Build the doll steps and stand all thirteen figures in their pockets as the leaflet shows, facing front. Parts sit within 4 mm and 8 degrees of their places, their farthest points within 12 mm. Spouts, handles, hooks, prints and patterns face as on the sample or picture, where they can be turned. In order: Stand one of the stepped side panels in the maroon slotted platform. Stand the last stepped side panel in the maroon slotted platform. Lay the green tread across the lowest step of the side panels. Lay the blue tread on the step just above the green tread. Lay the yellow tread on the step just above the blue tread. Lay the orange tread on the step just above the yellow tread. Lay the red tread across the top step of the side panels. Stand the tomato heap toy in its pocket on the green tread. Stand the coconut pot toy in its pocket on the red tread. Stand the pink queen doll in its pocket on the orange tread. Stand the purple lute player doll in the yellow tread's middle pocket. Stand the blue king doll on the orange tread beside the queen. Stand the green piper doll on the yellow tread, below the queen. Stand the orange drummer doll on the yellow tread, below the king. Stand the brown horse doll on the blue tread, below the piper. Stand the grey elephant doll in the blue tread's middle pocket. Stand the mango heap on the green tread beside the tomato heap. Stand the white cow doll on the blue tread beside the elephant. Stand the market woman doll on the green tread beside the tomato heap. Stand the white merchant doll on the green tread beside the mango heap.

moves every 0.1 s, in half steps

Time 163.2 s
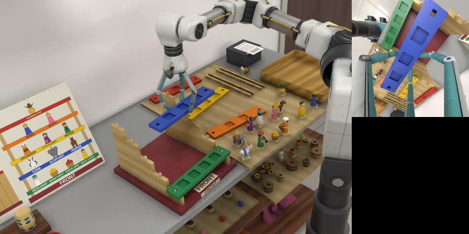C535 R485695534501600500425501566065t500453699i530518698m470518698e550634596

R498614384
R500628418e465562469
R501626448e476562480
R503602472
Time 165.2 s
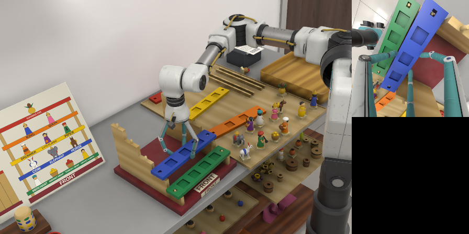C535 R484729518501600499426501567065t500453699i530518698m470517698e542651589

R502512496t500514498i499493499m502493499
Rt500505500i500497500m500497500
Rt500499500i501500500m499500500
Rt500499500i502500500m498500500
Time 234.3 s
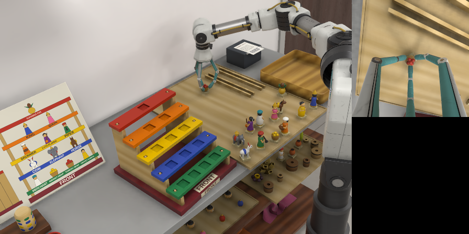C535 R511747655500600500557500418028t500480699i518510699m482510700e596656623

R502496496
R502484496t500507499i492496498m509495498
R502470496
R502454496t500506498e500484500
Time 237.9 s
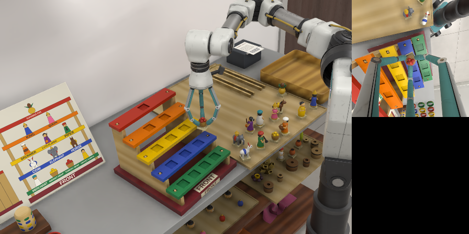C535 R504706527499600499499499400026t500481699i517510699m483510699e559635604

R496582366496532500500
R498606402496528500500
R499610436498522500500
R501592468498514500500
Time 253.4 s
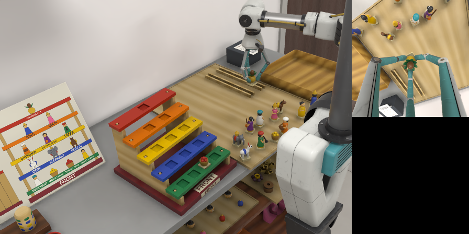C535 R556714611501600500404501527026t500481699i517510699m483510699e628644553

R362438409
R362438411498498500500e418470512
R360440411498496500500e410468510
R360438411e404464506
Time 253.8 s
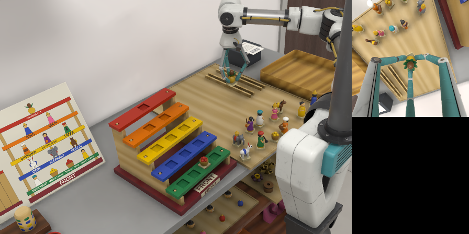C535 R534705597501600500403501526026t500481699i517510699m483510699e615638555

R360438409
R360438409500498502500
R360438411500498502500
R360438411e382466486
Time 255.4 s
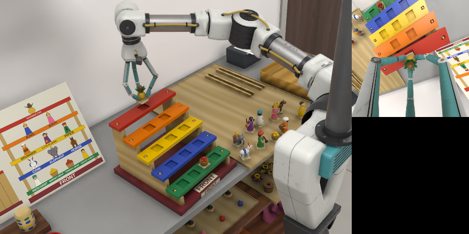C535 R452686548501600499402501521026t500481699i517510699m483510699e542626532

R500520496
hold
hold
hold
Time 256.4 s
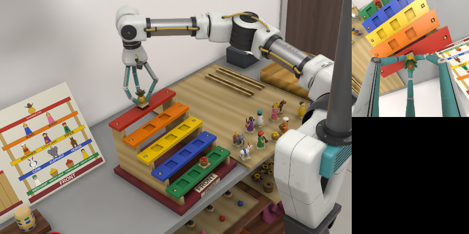C535 R452689548501600499402501521027t500481699i517511699m483510699e542628533

R502498498
hold
R502498498
hold
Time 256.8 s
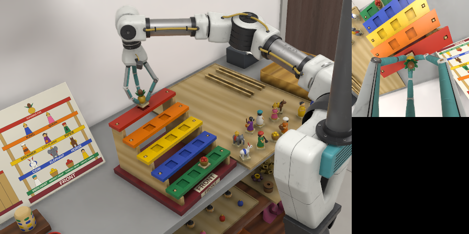C535 R452689548501600499402501521027t500481699i517511700m483510699e542628533

hold
R504500494498498504500
R506502492494498506500i492495497m509496498
R508504494494498506500
R504504496
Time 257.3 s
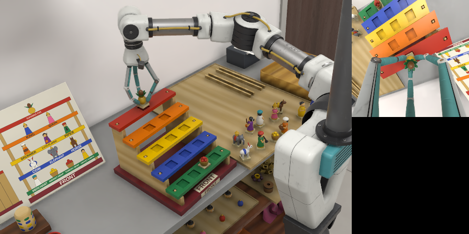C535 R452690547499600497402500520026t500481699i517510699m483510699e544629535

R502506496
R500506494
R500508494
R500508496
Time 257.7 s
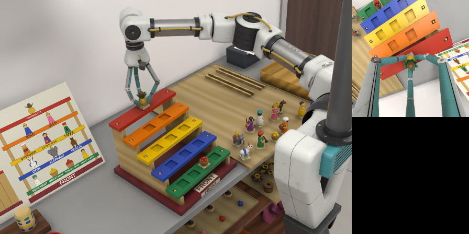C535 R452691547498600496402499520026t500481699i517510699m483510699e545629536

R500508496
hold
R500502496
hold
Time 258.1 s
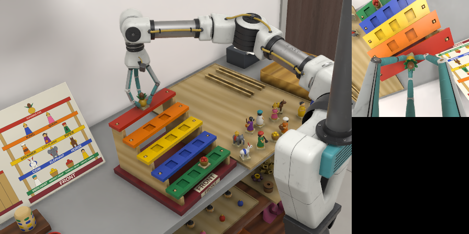C535 R452693547498600496402499520026t500481699i517510699m483510699e544630536

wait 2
Rt500504499i494497498m506497498
Rt500501499i498499499m502499499
Rt500499500i501500500m499500500
Rt500499500i501501500m499501500
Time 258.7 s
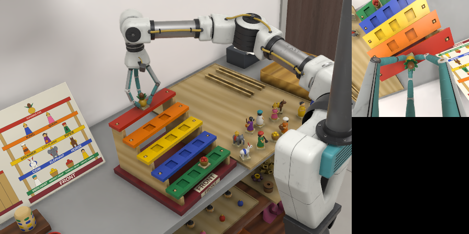C535 R452693547498600496402499520028t500480698i518511699m482511699e544630536

Rt500498500i501501500m499501500
Rt500497500i502501500m498501500
Rt500494500i505503500m495503500
Rt500494501i505503500m495503500
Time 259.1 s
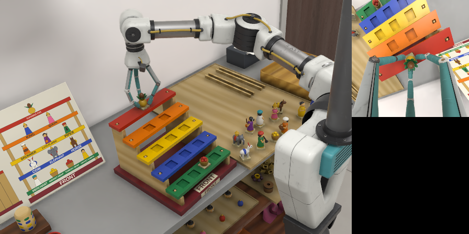C535 R452693547498600496402499520036t500476699i521513699m479512699e544630536

Rm496502500
hold
R500494496t500499500
R502478496
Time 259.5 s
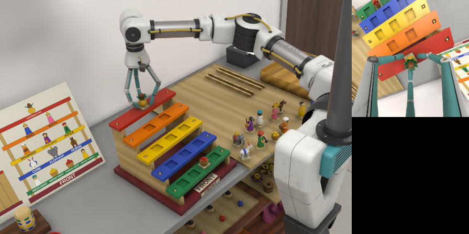C535 R452693547498600496402499520044t500472700i524515699m475515699e544630536

R504454496
R514420500e502460490
R532398507t500503500i498498500m502498500e518448496
R574412521502498500500t500503499i496497499m504497499e561456529
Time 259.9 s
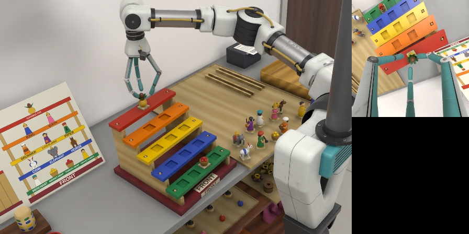C535 R455681548498600497402499520041t500473699i523513699m476513699e546625535

R615448534t500507499i491495498m509495498e607476560
R647492547502496498500t500501500i499500500m501500500e641500577
R657522553t500504499i496498499m504498499e653516575
R657542551t500498501i504502501m497502501e653528565
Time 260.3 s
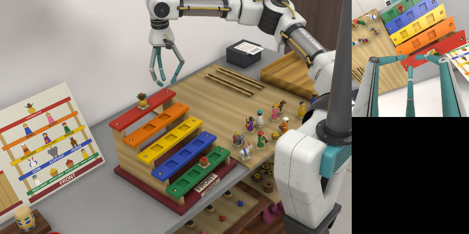C535 R477679556498600498402499518030t500478698i518511698m482511698e566622546

R653552549500498498500
R653558547
R651558545500498498500
R651558545500498498500e648542521
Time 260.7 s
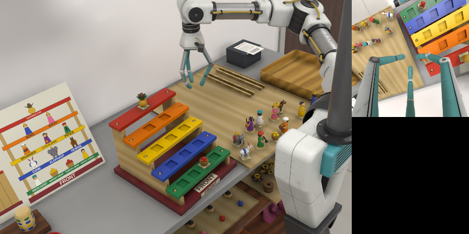C535 R502688565498600498401499517037t500475700i522513699m479512699e590629554

R651558547502498498500e644540511
R651560547502496498500e644542501
R653560547e640546493
R651560547e640544483
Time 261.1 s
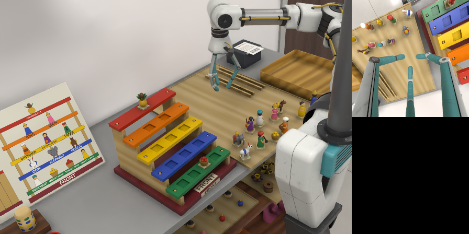C535 R527698573499600499401499515037t500475700i522513699m479512699e614635555

R651558549
R651560549502498498500
R651560547
R651562547
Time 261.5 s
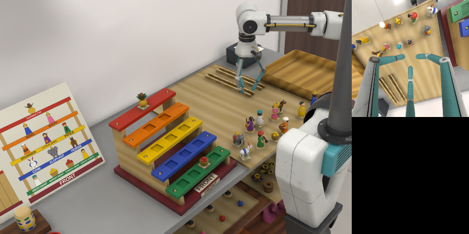C535 R551709582499600499401499514037t500475700i522513699m479512699e635642550

R647566547
R637570545502498500500
R621572538
R590564526502498498500
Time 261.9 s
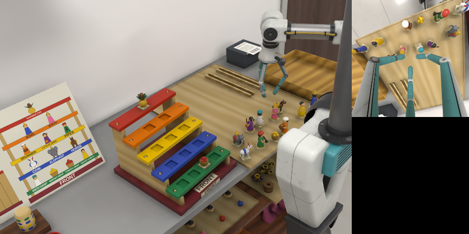C535 R573720589499600500401499513037t500475700i522513699m479512699e651648542

R556554515
R526536506
R510520500
R504506498
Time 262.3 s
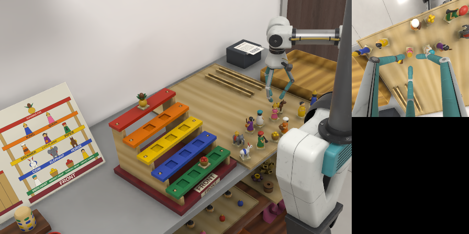C535 R578727591500600500401500513037t500475700i522513699m479512699e655649540

hold
hold
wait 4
R498496498
hold
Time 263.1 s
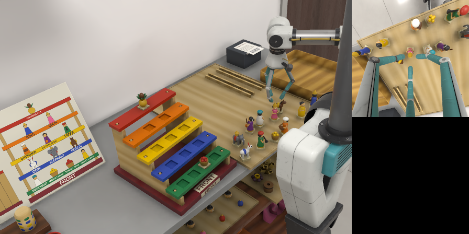C535 R578727591500600500401500513037t500475700i522513699m479512699e655650540

hold
hold
hold
R502510492
R504526488
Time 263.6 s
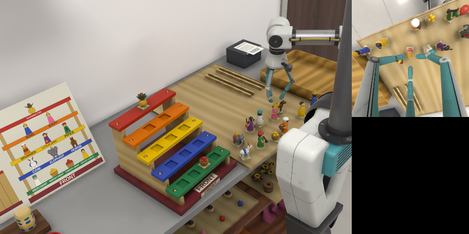C535 R578727591500600500401500513037t500475700i522513699m479512699e655650540

R504544488
R504554492
R502550494
R500540496
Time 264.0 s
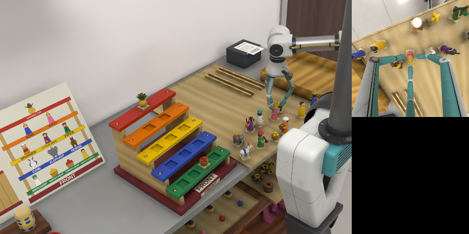C535 R579736590500600500401500513037t500475700i522513699m479512699e656651540

R500522496
R500510496500500502500
hold
Rt500503500i498499500m502499500
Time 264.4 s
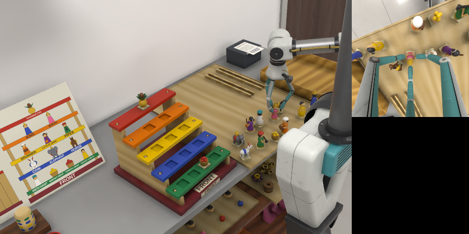C535 R579738590499600500401499513037t500475700i522513699m479512699e656651540

R498496498500500500500t500509500i493496500m506496500
R498496498t500512500i490494500m510494500
Rt500506500i490494500m509494500
Rt500505500i496498500m504498500
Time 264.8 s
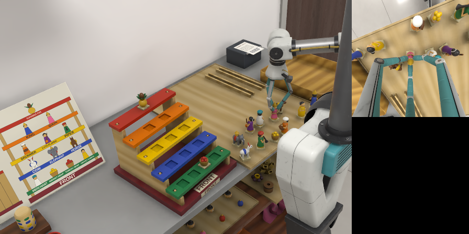C535 R579738590500600500401500513016t500486700i513507700m487507700e655651540

Rt500503499
Rt500507497i494496497m507497497
Rt500508497i491494496m509495496
R500496496t500506498
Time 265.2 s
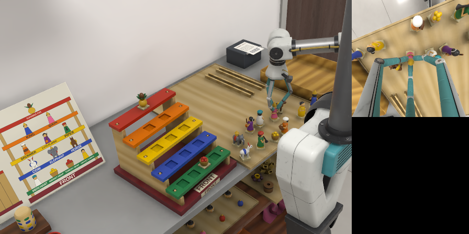C535 R579738590500600500401500513014t500488699i512507699m489507699e655651540

R500486496
R500472496
R500454496
R500444496
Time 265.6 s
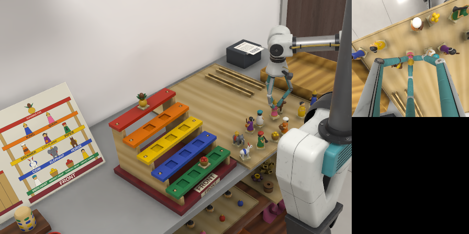C535 R579734590499600500401499513014t500488699i512507699m489507699e656651540

R500446496
R500456498
R500472496
R500482496
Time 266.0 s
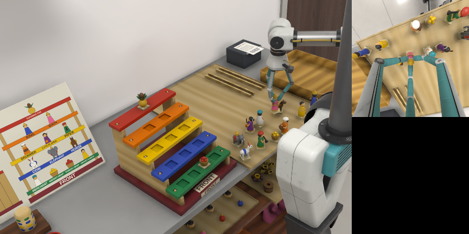C535 R579728590500600500401500513014t500488699i512507699m489507699e656650539

hold
hold
hold
hold
R498478496
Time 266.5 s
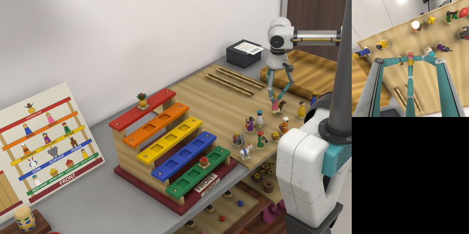C535 R579727590500600500401500513014t500488699i512507699m489507699e656650539

R492454494
R476422488
R456402479
R425394467500496500500
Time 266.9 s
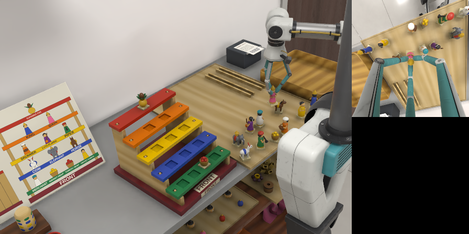C535 R575715588499600500401499513014t500488699i512507699m489507699e655649540

R399396454500490500500e435460535
R377412446500484500500
R365424439500482500500
R359442437498480500500
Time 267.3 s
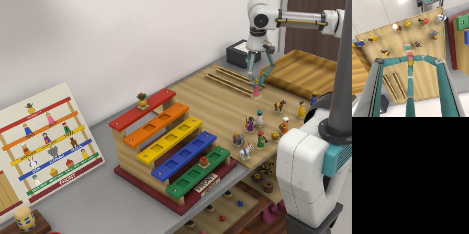C535 R555701580499600500400499505014t500488699i512507699m489507699e643642547

R355452435498478502500
R353460435498478502500e385466534
R351464433500476502500e381466528
R351464433500476502500e376466522
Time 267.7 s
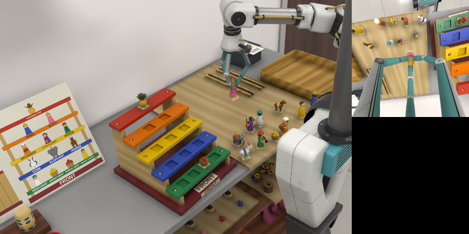C535 R531695570499600499400499492014t500488699i512507699m489507699e624636553

R351464433500476502500e370472516
R351464433500476502500e370472508
R351466433500476502500e366474500
R349466433500478502500e362476491
